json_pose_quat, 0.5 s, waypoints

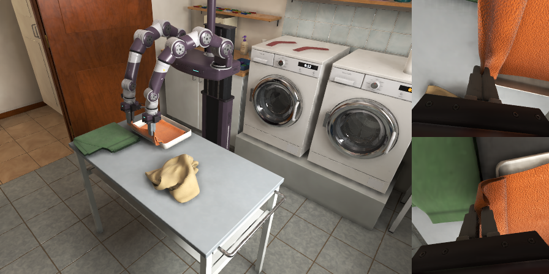R 535 -107 908, 11 0 -99, -99 -1 -11, 11. L 532 93 909, 10 1 -100, -100 -1 -10, 5. Base. Camera 1323 1196 1727, -63 -56 -54, -67 74 2
{"right": {"position": [0.535, -0.107, 0.908], "rotation": [0.038, -0.710, 0.702, -0.037], "gripper": 0.011}, "left": {"position": [0.532, 0.093, 0.909], "rotation": [0.036, -0.711, 0.701, -0.031], "gripper": 0.005}, "base": [0.000, 0.000, 0.000]}

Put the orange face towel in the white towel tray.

{"right": {"position": [0.565, -0.107, 0.878], "rotation": [0.058, -0.709, 0.700, -0.056], "gripper": 0.008}, "left": {"position": [0.563, 0.093, 0.879], "rotation": [0.058, -0.710, 0.700, -0.057], "gripper": 0.000}}
